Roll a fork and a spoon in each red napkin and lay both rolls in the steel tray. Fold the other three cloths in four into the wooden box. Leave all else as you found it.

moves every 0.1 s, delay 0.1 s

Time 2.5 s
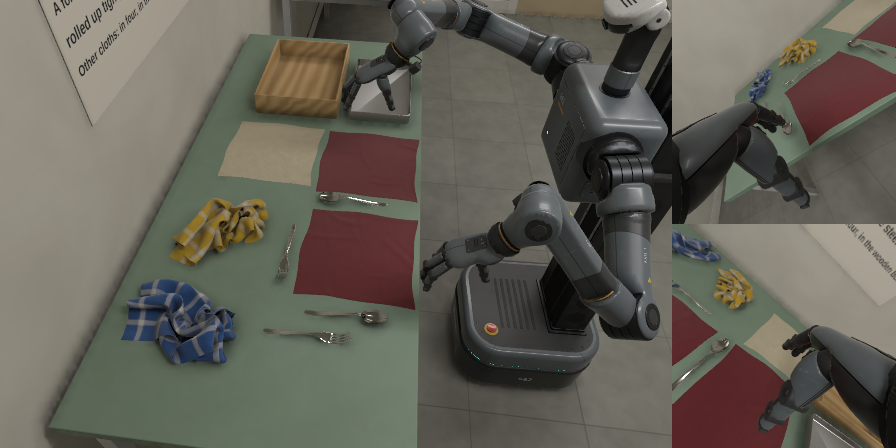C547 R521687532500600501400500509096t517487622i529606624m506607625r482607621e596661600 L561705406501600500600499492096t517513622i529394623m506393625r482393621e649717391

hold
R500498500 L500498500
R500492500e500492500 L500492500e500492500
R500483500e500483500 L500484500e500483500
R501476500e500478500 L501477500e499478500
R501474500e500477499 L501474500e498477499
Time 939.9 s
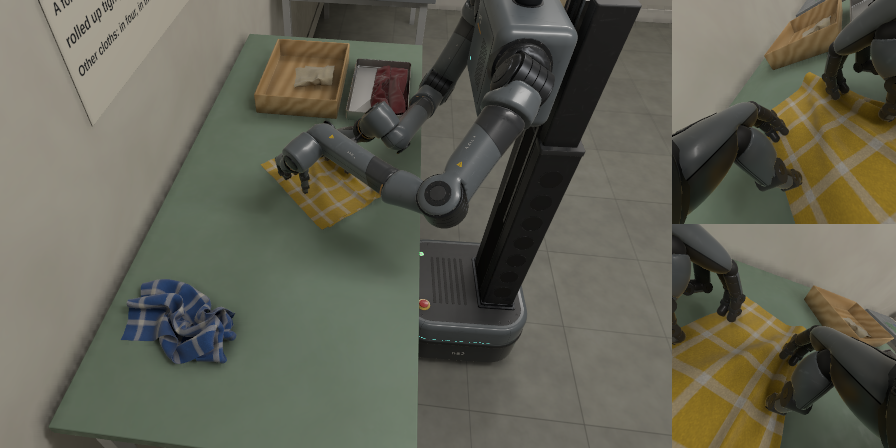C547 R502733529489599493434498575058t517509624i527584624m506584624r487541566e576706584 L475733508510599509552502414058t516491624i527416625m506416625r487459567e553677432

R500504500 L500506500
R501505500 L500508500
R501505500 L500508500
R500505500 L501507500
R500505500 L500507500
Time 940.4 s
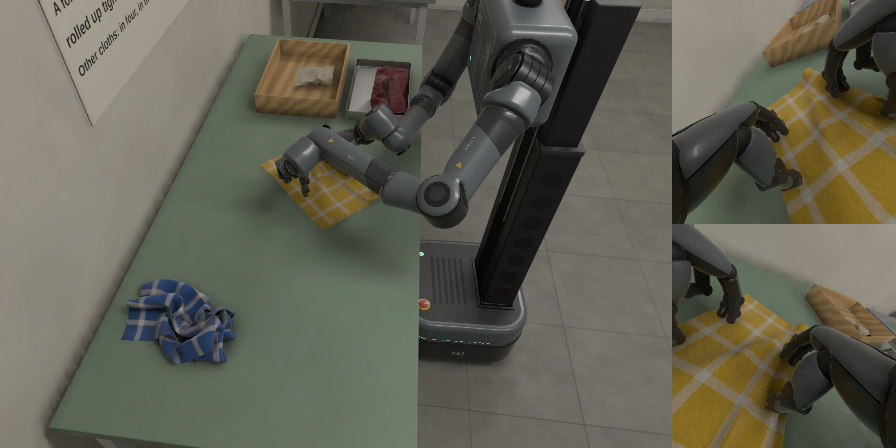C547 R502735529489599493434498575058t517509624i527584624m506584624r487541566e577706585 L475736508510599509551502414058t516491624i527416625m506416625r487459567e554678432

R500504500
L500501500
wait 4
L500501500
Lm500499500
L500501500
hold
hold
R500501500 L500502500
R500502500 L500503500
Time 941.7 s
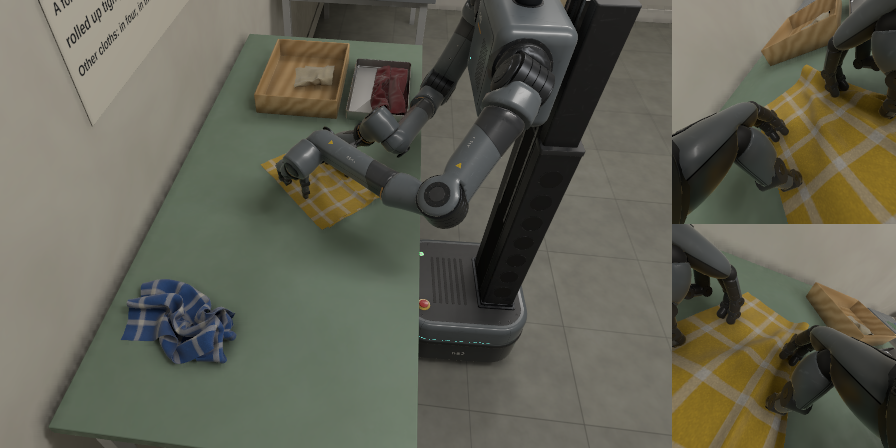C547 R502737529489599493434498575058t517509624i527584624m506584624r487541566e577706585 L475738508510599509552502414058t517491624i527416625m506416625r487459567e554678433

Lt500499500
hold
hold
hold
hold
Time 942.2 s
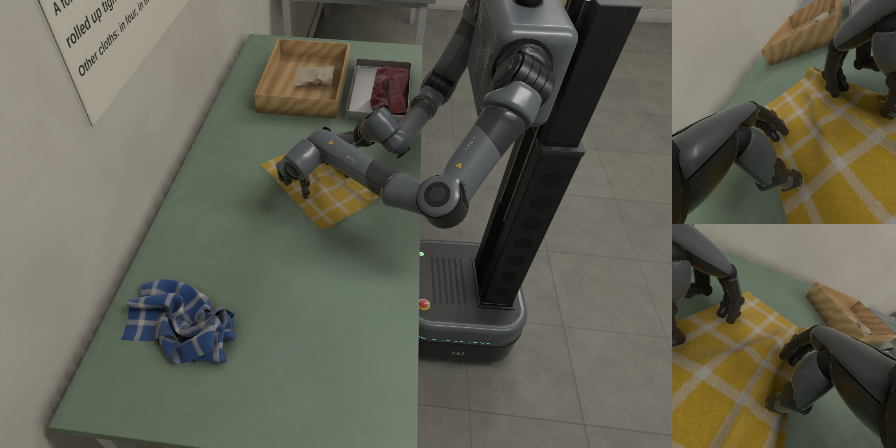C547 R502737529488599493434497575058t517509624i527584624m506584624r487541566e577706585 L475738508510599508552502414058t517491624i527416625m506416624r487459567e554678433

R499501500
hold
hold
R499502500m500500501
R499503500
R500503500
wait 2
R499503501t500502499i500497500m500497500 L499502501t500497500i500503500m500503500
R498503502t500504500i499495500m500495500 L498502502t500495500i499505500m500505500
R497503503t500505500i499495500m500495500 L498503503i499505500m500505500
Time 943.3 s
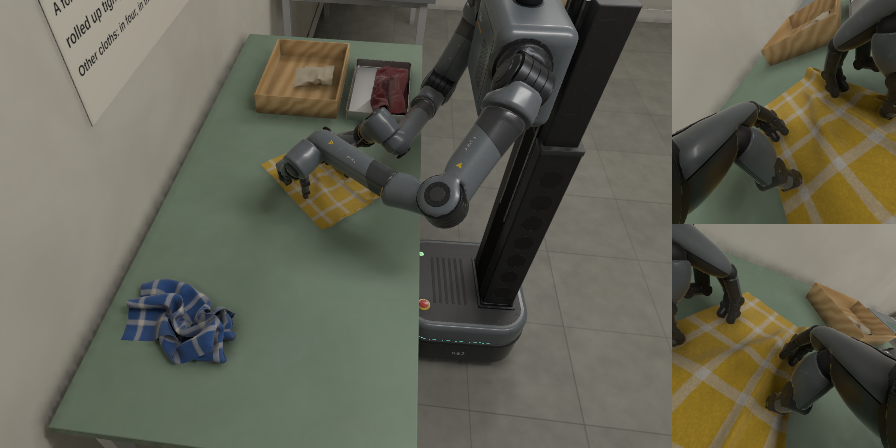C547 R502737529488599494434497575055t517510623i527582624m506583624r487541566e577706585 L475738508510599508552502414056t517490624i527417625m506417624r487459567e553679433

R497503503t500505500i500495500m500495500 L498503503t500495500i500505500m500505500
R498503502t500504500i500495500m500495500 L499502503i500505500m500505500
R498503502t500504500i500495500m500496500 L499502503t500496500i500505500m500505500
R498503502t500504500i500495500m500496500 L498502503t500496500i500505500m500505500
R497503503t500504500i500495500m500496501 L498502503t500496500i500505500m500505500
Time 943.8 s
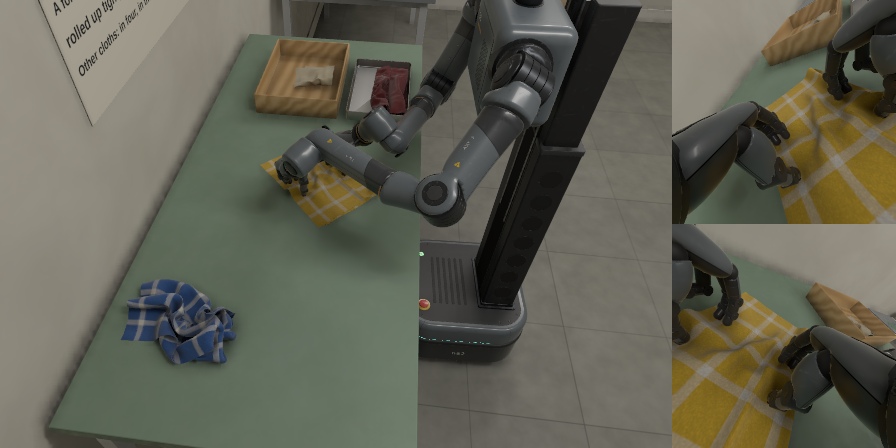C547 R501737530488599493434497575044t517515624i526575625m506576624r487541566e577706585 L474738510510599508552502414045t517486624i526425625m506424624r487459567e553679434

R497503503t500504500i500496500m500496501 Lt500495500i500505500m500505500
R497503503t500504500i500496500m500496501e497499504 L499502502t500495500i500505500m500505500
R498503503t499505500i500496500m500496500 L498502503t500495500i500505500m500505500
R498503503t499505500i500496500m500496500 L498502503t500495500i500505500m500505500
R498503503t500505500i500496500m500496501 L498502503t500495500i500505500m500505500
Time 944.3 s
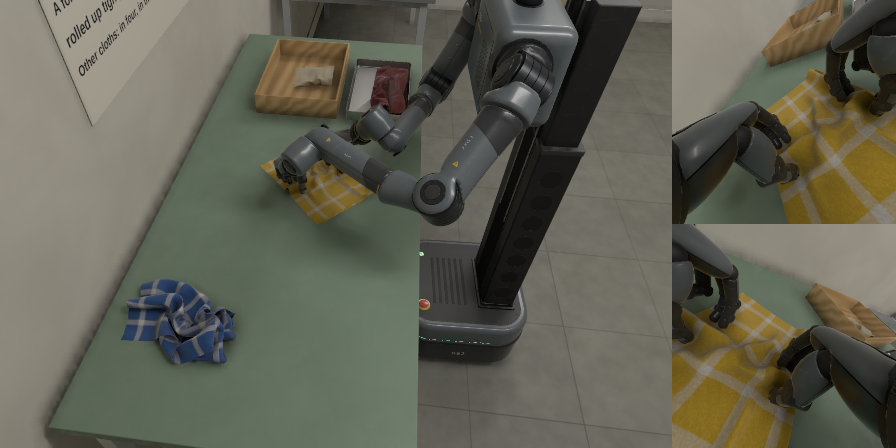C547 R500737532488599493434497575032t517520624i525568625m506570624r487541566e576705587 L473738511510599508552502414032t517480624i525433625m506432624r487459567e552679435

R497503503t500505500i500495500m500496501 L498502503t500495500i500505500m500505500
R497503502t500505500i500495500m500496501 L498502503t500494500i500505500m500505500
R498503502t500505500i500495500m500496501 L498502503t500494500i500505500m500505500
R498503502t500506500i500495500m500496501 L499502503t500494500i500505500m500505500
R498503502t500506500i500495500m500496500 L499502502t500494500i500505500m500505500
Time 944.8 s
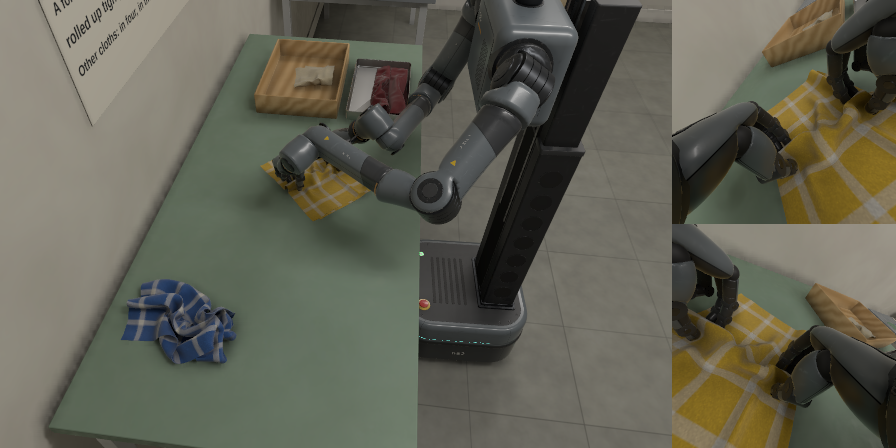C547 R499737533488599493434497575019t517527624i525561625m506563624r487541566e575705587 L472738513510599508551502414017t517473624i525440625m506440624r487459567e551679437

R498503503t500506500i500495500m500496500 L499502502t500494500i499505500m500505500
R497503503t500506500i500495500m500496501 L498502502t500494500i499506500m500505500
Rt500506500i499494500m500496501 L498502503t500493499i499506499m500505500
R498503502t500507500i499494500m500496501 Lt500492499i499507498m500505500
R498503502t500508499i499493498m500496500 L499503501t500497499m500505500
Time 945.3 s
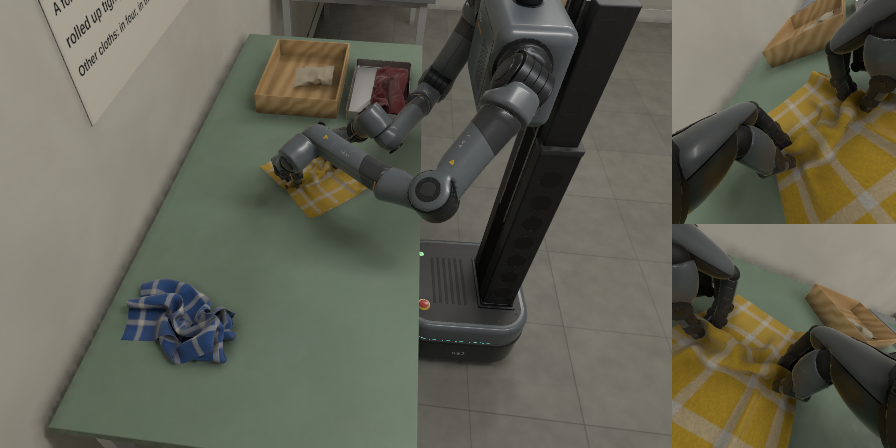C547 R498737534488599493434497575004t517534625i524553625m506555624r487541566e575705588 L472738514510599509552502414003t517467624i524448625m506447625r487459567e550679438

Rt500504499m500495500 Lt500496499i500502500m500501500
Ri500497499m500495500 L500503500t501490497i500504499m500503498r500500499
Rt500509498i500497499m500499499 L500503500500500500500t501485496i499507498m500505497r500500497
Rt501515496i500496498m500498498r500500499 Lt501482495i499508497m500506497
Rt502520494i499493497m500496497r500500497 Lr500500497
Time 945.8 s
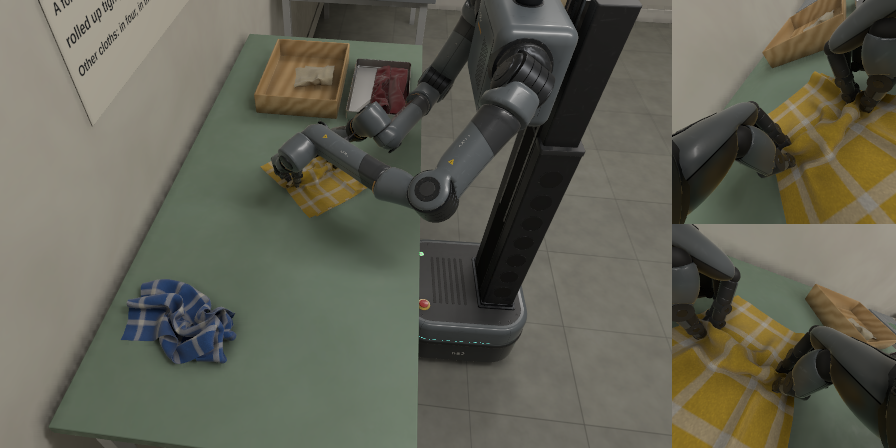C547 R497737534488599493434497575001t516533625i524549624m506552624r487541566e575705588 L471738514509599509552503414001t517466624i524450625m506449625r487459565e550679438

Rt502521493i499492497m500494497 Li499508497m500507496r500500497
Rr500500497 Lt502482494r500500497
R500503501t502522493i499491497r500500497 L500502500t502480494m500508496r500500497
R500500501t502522493m500494497r500500497 L500499500t502480493i499509496m500509496r500500497
R500496501i499490496r500500497 L500495500t502479493
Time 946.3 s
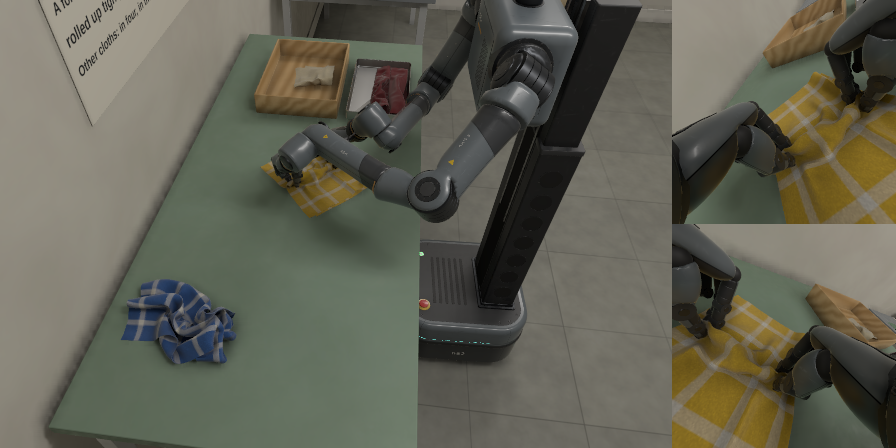C547 R498737534488599493434498575000t516534625i524549625m506552624r487541562e575705588 L471738514509599509552503414000t517466624i524450625m506449625r487459561e550679438

R500490501r500500497 L499489500r500499497
R500485501 L499484500
R500482500r500501498 L500482500
R501483500t503521493 L500482500r500499499
R501483499r500501499 L499482500e497491495
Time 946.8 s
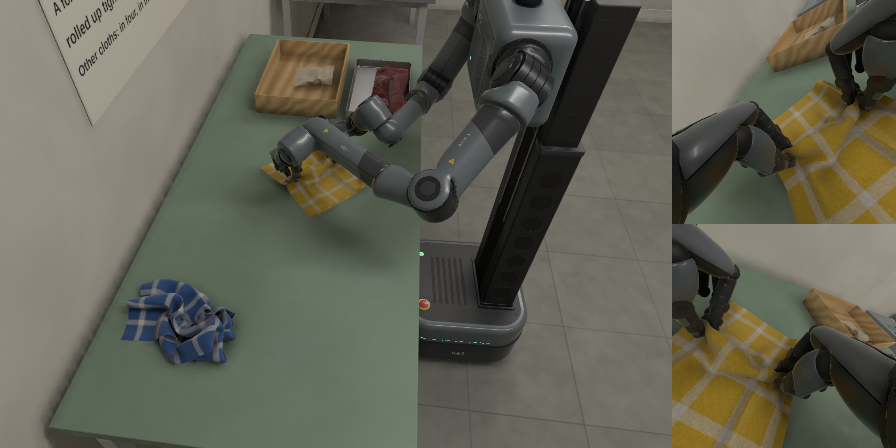C547 R498731535489599493434498575000t516535625i524550625m506552624r487541558e574705587 L471731514509599509552503414000t517466625i524451624m506449625r487458557e549678436

R501483500r500501499 L499482500501500499500
R501483500r500501499 L499483500
R501484500e494497500 L500483501
R500487500 L500486500
R500491501500500501500 L500490499
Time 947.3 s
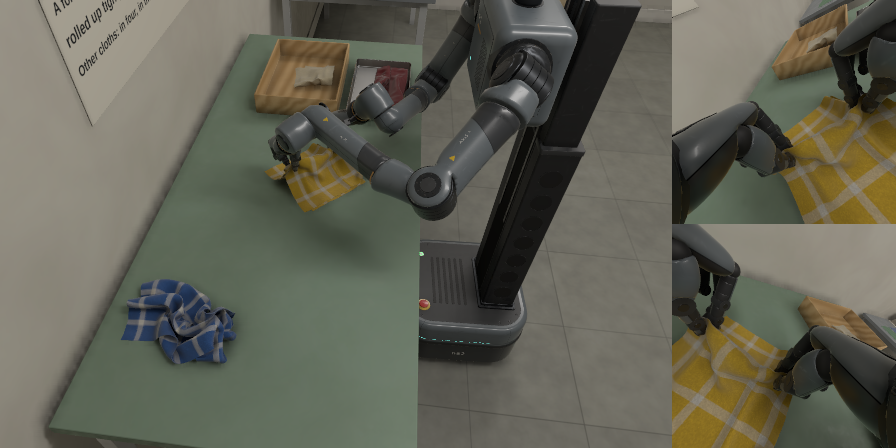C547 R498721534488599493434498575000t516535625i524550625m506552624r486543556e571704586 L471721515510599510552503414000t517466625i524451624m506449625r486457556e548673434

hold
R501499500
hold
hold
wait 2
R498494503500499500500 L499493501500499500500
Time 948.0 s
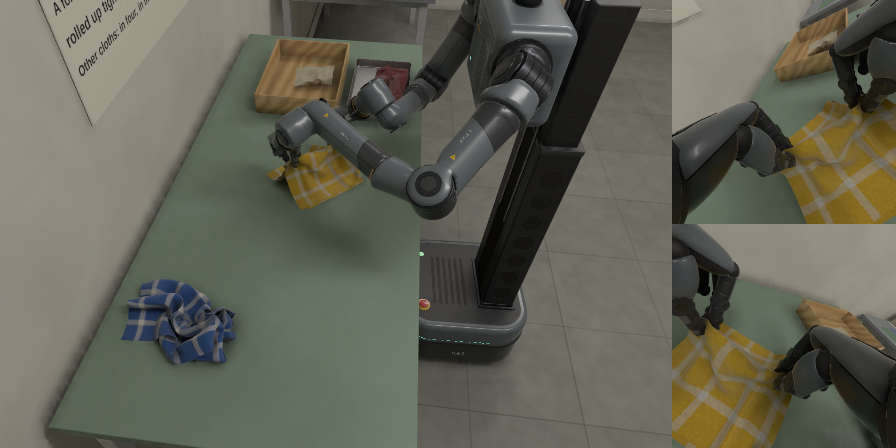C547 R498720534488599493434497575000t516535625i524550625m506552624r486543556e571704586 L471719514510599510552503414000t517466625i524451624m506449625r486457556e548673434

R496486505500497500500 L498486502500498500500
R494478508501494500500 L497478504500496501500
R493474510501493500500 L497474505501495501500
R492471510500493501500 L497471505501496501500
R492471511501492501500 L496471504501496501500
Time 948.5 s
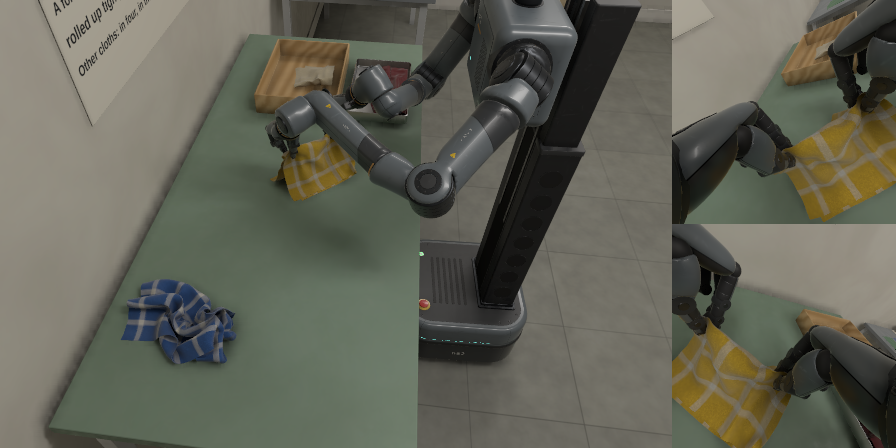C547 R495710538488599493428496569000t516535625i524550625m506552624r486543556e567701589 L470709516509599511557504418000t517466625i524451624m506449625r486457556e546670433

R491472513501492501500e488492512 L496472507501495501500
R491474517501492501500e489492515 L496474511501494501500
R490478524502492502500e494494520 L496477518502494502500
R489480530502492503500e498495525 L496480524503494503500
R488482534502492504500 L496483528503493503500
